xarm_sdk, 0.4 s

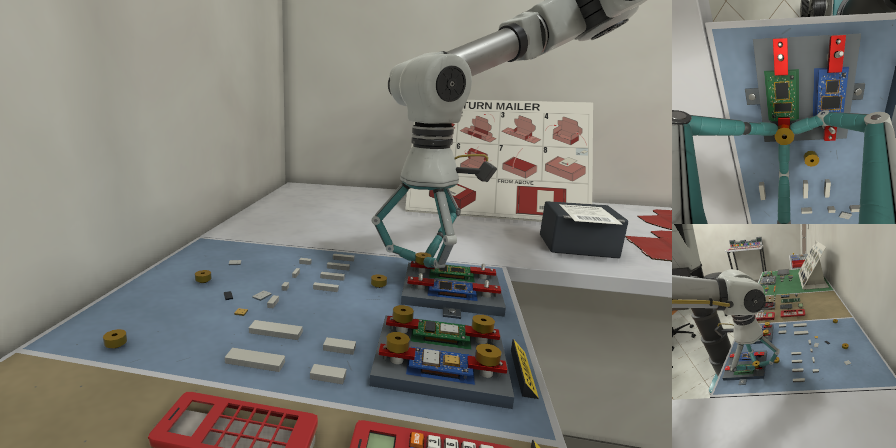R 317 -362 10, 0 1 -100, 54 84 0, 19, tips 0 -16 166, 15 8 167, -14 8 167. Base. Camera 308 315 298, 21 -93 -30, -97 -22 2
arm.set_servo_cartesian([317.1, -361.6, 10.1, 179.8, -0.4, 147.1])
arm.set_gripper_position(94)
arm.move_thumb(0.0, -15.8, 166.3)
arm.move_index(14.5, 7.9, 167.3)
arm.move_middle(-13.7, 8.0, 166.6)
base.move(0.0, 0.0, 0.0)

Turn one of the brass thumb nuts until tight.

arm.set_servo_cartesian([317.1, -361.9, 10.9, 180.0, -0.3, 143.4])
arm.set_gripper_position(22)
arm.move_thumb(0.0, -12.8, 165.3)
arm.move_index(8.6, 7.0, 165.3)
arm.move_middle(-9.8, 5.0, 163.6)
base.move(0.0, 0.1, 0.0)
